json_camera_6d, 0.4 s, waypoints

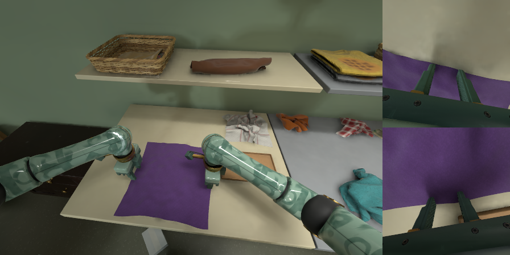R 74 207 594, 0 70 72, 11 -71 69, 42. L -230 182 618, 1 69 72, 11 -72 69, 42. Base. Head 6 46. Camera 1406, 0 -70 -72
{"right": {"position": [0.074, 0.207, 0.594], "rotation": [-0.994, -0.074, 0.075, 0.106, -0.713, 0.693], "gripper": 0.042}, "left": {"position": [-0.230, 0.182, 0.618], "rotation": [-0.994, -0.075, 0.082, 0.111, -0.716, 0.689], "gripper": 0.042}, "base": [0.000, 0.000, 0.000], "head": [0.101, 0.800]}

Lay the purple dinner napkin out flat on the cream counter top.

{"right": {"position": [0.074, 0.211, 0.598], "rotation": [-0.994, -0.075, 0.075, 0.106, -0.715, 0.691], "gripper": 0.042}, "left": {"position": [-0.230, 0.185, 0.622], "rotation": [-0.994, -0.075, 0.082, 0.111, -0.717, 0.688], "gripper": 0.042}, "base": [0.000, 0.000, -0.001], "head": [0.101, 0.801]}
